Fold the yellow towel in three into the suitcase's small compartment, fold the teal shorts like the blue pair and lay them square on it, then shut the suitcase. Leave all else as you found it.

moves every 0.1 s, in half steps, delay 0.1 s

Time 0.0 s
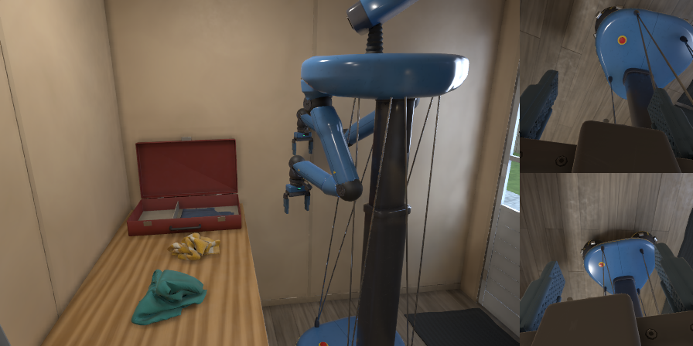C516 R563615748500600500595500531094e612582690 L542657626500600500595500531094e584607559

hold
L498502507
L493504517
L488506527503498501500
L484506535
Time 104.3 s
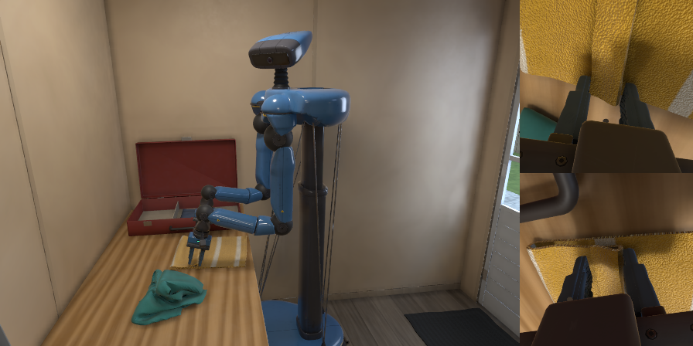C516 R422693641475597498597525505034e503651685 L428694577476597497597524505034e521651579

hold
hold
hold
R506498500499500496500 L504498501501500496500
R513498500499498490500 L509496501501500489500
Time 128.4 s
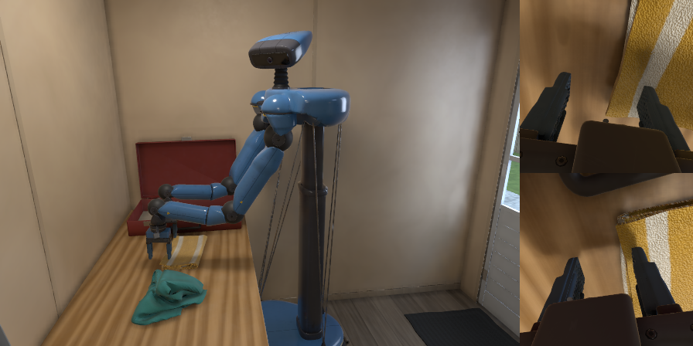C516 R386690634500600500600500503046e458635666 L389690584500600500600500503055e468636581

R516502491503498478500 L511502501501498479500
R516506492502500480500 L510506499502500480500
R517516494502500480500 L515516499504500480500
R518524496502500480500 L515524499502500480500
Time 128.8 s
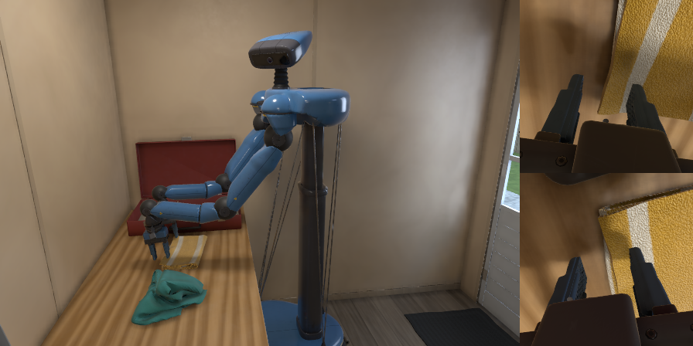C516 R390691632517599502599483503046e452630663 L392691584516599502599483503046e461631580

R514522498501500485500 L513524500501500483500
R510518497501500489500 L509518501501500489500
R506510498500500494500 L506508500501500496500
hold
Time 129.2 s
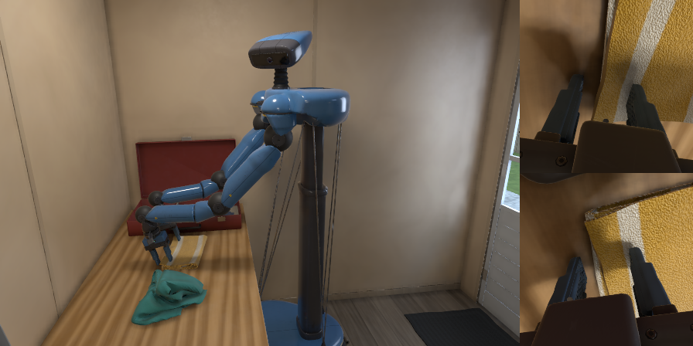C516 R392696631527596503596472503046e448626661 L394696584527596503596473503046e457628580

hold
hold
L500502500
R501502502 L500504500
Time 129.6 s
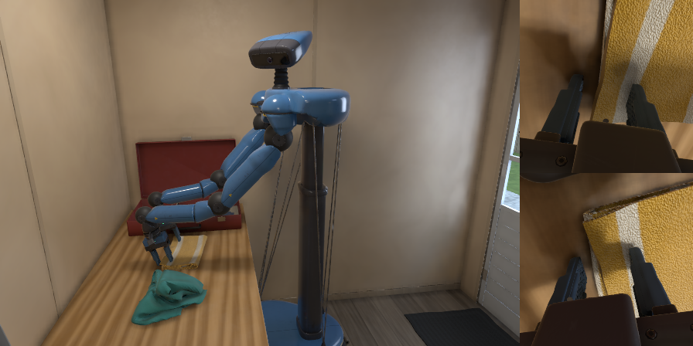C516 R393696631528596503596472503046e448626661 L394696584527596503596473503046e457628580

L503506501
R502502499 L504508501
R502502499 L504508501
L504510501
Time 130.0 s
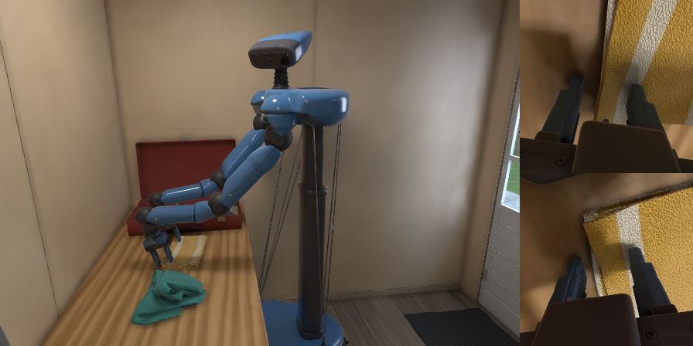C516 R393697631528596503596472503046e449626661 L394697584527596503596473503046e457628580

R500502500
hold
R500504500 L504508501
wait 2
R500502500500500500460 L504508501501500497460
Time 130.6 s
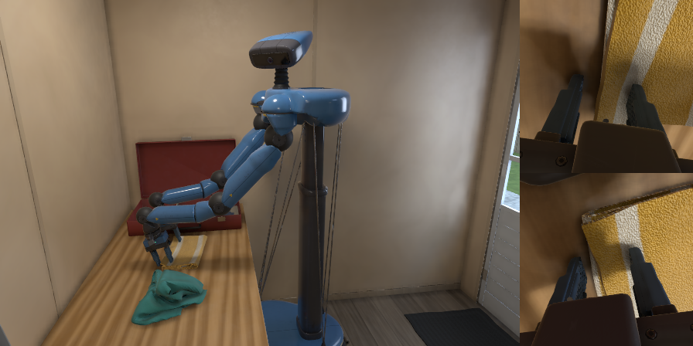C516 R393697632527596503596473503046e449626661 L394697584526597503596474503046e458628580

R500502500500500500460 L504508501501500497460
R498502501501500497460 L504506501501500497460
L504504501501500496462
R499500498500500500463 L500502500
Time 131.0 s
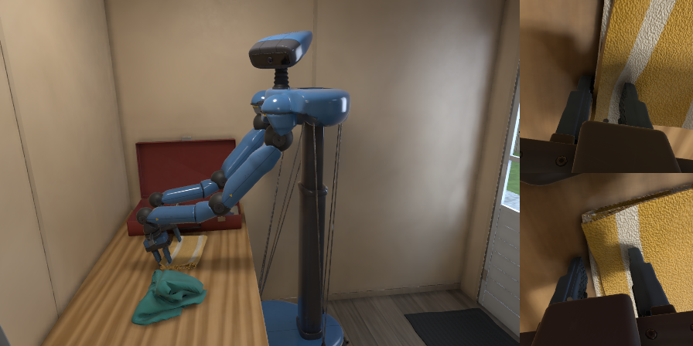C516 R393697632528596503596472503030e448626661 L395698584527596503596473503017e457628580

R500502500
L502508499
hold
hold
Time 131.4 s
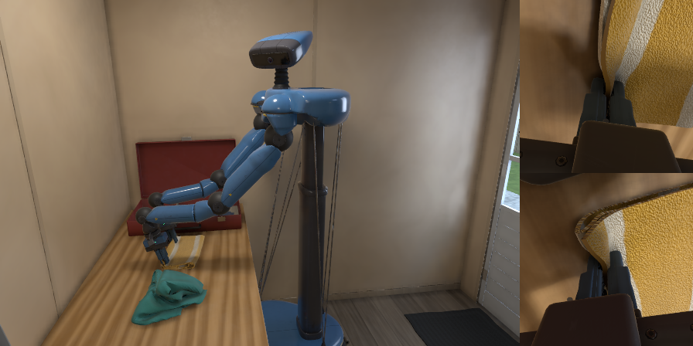C516 R393697631528596503596472503008e448626661 L394697584528596503596472503007e457627580

R502506499
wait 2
R500504500
R500496500e503494501 L502500499e504496499
R501482502e503478501 L502484499e504480499
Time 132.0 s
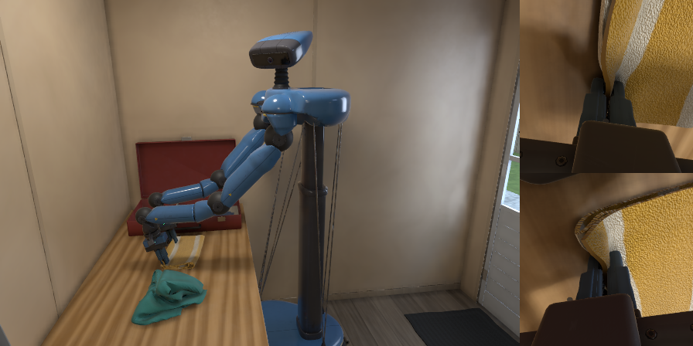C516 R393697631528596503596472503008e448625661 L394697584528596503596472503007e457627580

R501464502e503466501 L502468499e504466499
R500450500e503462501 L500452500e504462499
R502452499e502462499 L502450499e502462499
R502460499e500460500 L502458499e500460500
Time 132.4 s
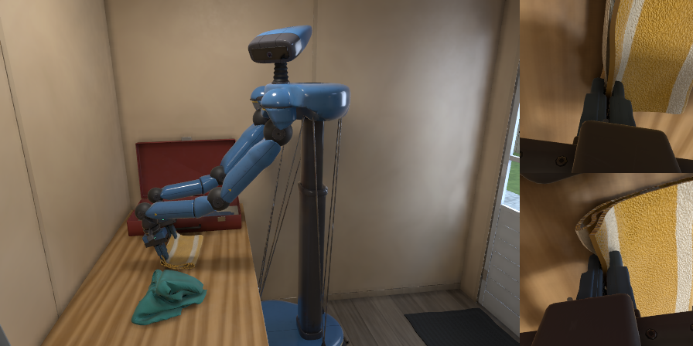C516 R393688631528596503596472503008e449618661 L395689584527596503596472503007e458619580

R500462500e500460500 L500462500e500460500
R500462500e500460500 L498462501e500460500
R500460500e500460500 L500462500e500460500
R500464500e500460500 L500464500e500460500
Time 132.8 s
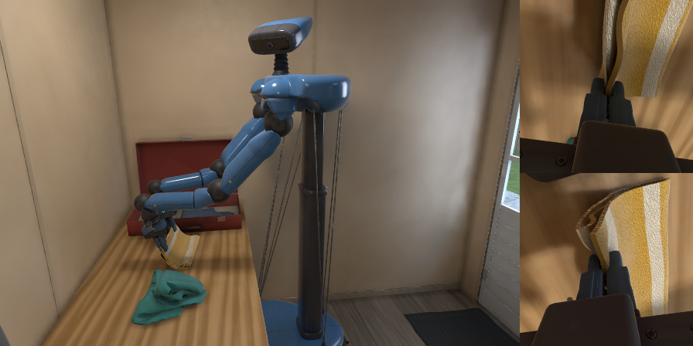C516 R393680631528596503596472503008e449609661 L395680584528596503596472503007e458610580

R500474500e497458499 L502474499e497460499
Re497476499 Le497476499
L500498500
hold
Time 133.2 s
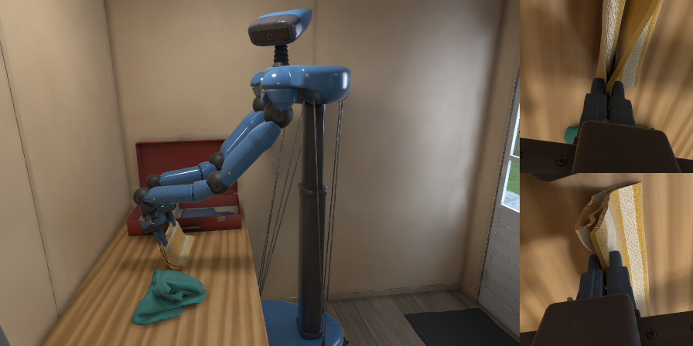C516 R393675631528596503596472503008e449604661 L395676584528596503596472503007e457605580

hold
hold
hold
R500494500501500502500 L503494501501500502500
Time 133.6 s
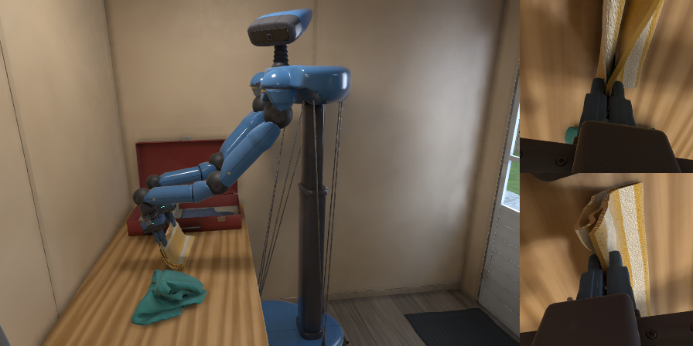C516 R393675631528596503596472503008e449604661 L394676584528596503596472503007e457605580

R500490500499498504500 L503492501501500504500
R500486500500498506500 L500488500499498504500
R498484501500498506500 L500484500497498505500
R498480501499498509500 L501482502498500507500
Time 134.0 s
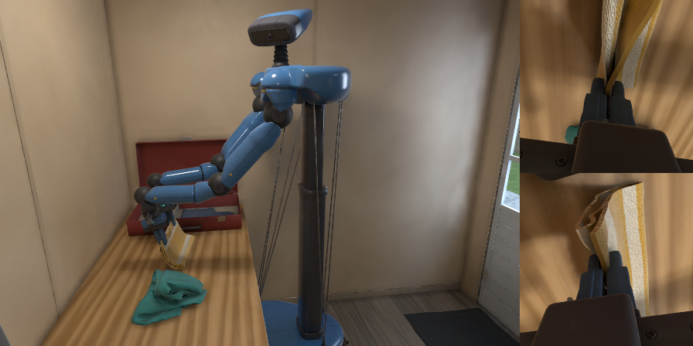C516 R393673631524597503597476504008e451606662 L394673584524597503597475504007e460608580

R498476501497498511500 L501480502499500511500
R498474501497498511500 L498476501499498511500
R494472502498498513500 L499474503498498513500
R492470502499498515500 L499470503499498515500
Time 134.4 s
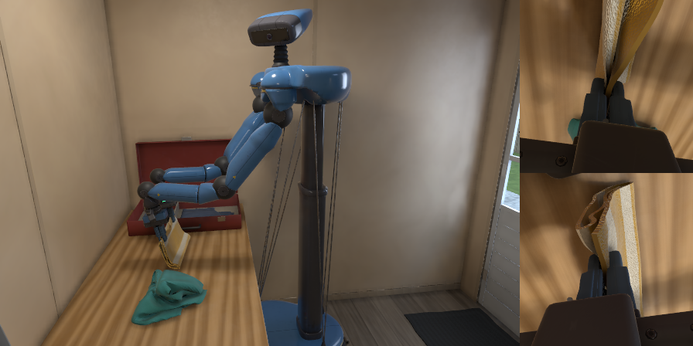C516 R392668632516599502599484505008e456610664 L394669584517599502598483505007e465612581

R492466502499498517500 L499468503499496515500
R493466504497496518500 L497468503499496515500
R491466505497496518500 L495468504497498516500
R491468505499498517500 L495468504497498516500
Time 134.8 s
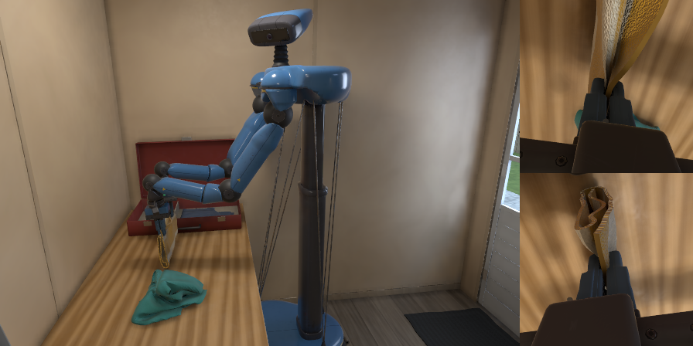C516 R390661632503600500600497508008e461614666 L394662585505600501600495507007e470615581

R491468505499498517500 L495470504497496516500
R489470506497496516500 L496472506499496517500
R487472506496496514500 L494470506499498517500
R485474507498496513500 L492472507498496513500
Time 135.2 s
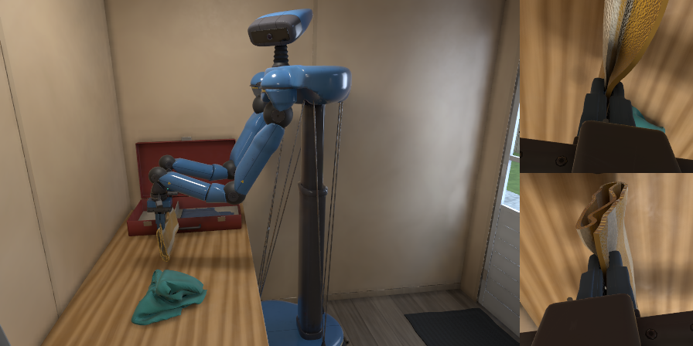C516 R388654634490600498599510510008e464616667 L392655586492600500599508509007e475617582

R484472508500494513500 L490472508497494511500
R478472511499494511500 L486472509497494511500
R475472514497494511500 L483472512497494511500
R471472514497496511500 L480472515497494511500
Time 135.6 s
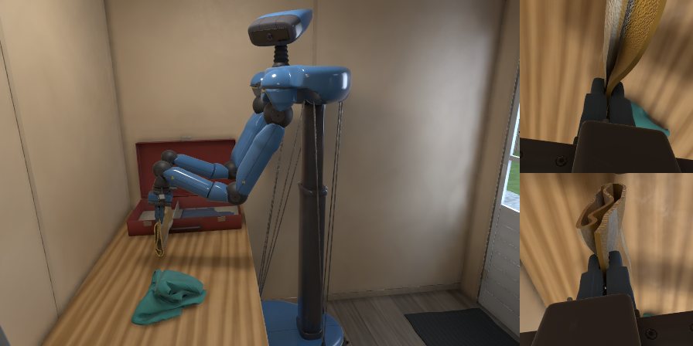C516 R383648636482598497597519513008e463616668 L390649588483599497598517513007e475617583

R470474516499496511500 L477474518498494513500
R466474518499494511500 L473474519498496513500
R462476519497494511500 L471474520497496511500
R458476520497496511500 L467474521497494511500
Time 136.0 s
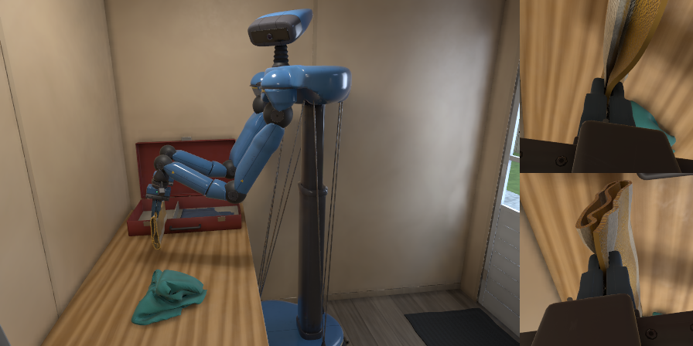C516 R376642639474596495595526517007e460614669 L384643592475597495595526516006e472616585

R456476521497494511500 L464474524499494511500
R455476523499494511500 L462476525499494511500
R453478524499496511500 L463476527498494513500
R454480521497496511500 L466478526497496511500
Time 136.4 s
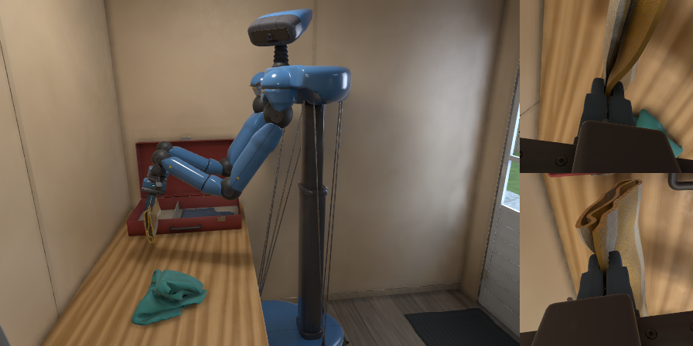C516 R366637644467594492592534520007e455612671 L376638597467594493592533520006e467613589

R460482519497496511500 L466480524499496511500
R464484518499496509500 L469484521499496509500
R468488517500496506500 L472484518498496507500
R471488514500496506500 L476486516500496506500
